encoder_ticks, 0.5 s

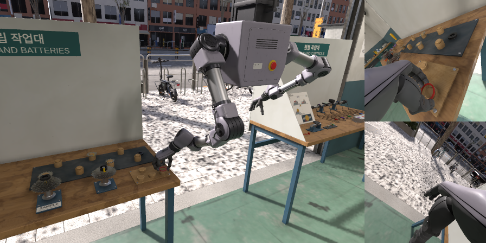R joints -44 74 109 23 -23 53, 371 -510 202, 0 0 -100, 100 0 0, 96, tips 15 -12 123, 26 105 124, 5 106 125, -16 106 122, -40 102 103. L joints -39 -1 99 -46 -49 86, 193 346 33, 1 2 -100, -50 -86 -2, 37, tips 15 -20 124, 23 -72 125, 5 -72 125, -12 -41 58, -27 -39 53. Torso joints 658. Base. Camera -771 770 666, 83 -46 -33, -48 -88 3
1547,2892,3284,2308,1789,2648,96,15,-12,123,26,105,124,5,106,125,-16,106,122,-40,102,103,1609,2032,3180,1520,1491,3032,37,15,-20,124,23,-72,125,5,-72,125,-12,-41,58,-27,-39,53,658,0,0,2048

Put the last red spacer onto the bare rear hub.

1549,2890,3285,2310,1788,2645,96,15,-12,123,26,105,124,5,106,125,-16,106,122,-40,102,103,1577,2138,3399,1672,1268,3002,22,16,-28,123,23,-68,124,5,-67,124,-12,-42,56,-27,-40,51,658,0,0,2048
